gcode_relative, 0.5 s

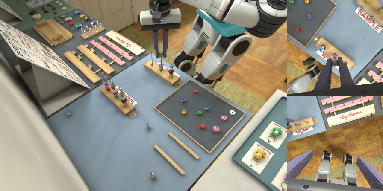R 367 68 262, 0 0 -100, 0 -100 0, 128. L 444 294 110, 0 -1 -100, 95 -32 0, 18. Base. Camera 650 843 565, -13 -63 -77, -95 30 -8

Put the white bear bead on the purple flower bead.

T2 G91 G1 X-1.4 Y-0.7 Z-9.3 A0.0 B0.0 C0.0 S14.5
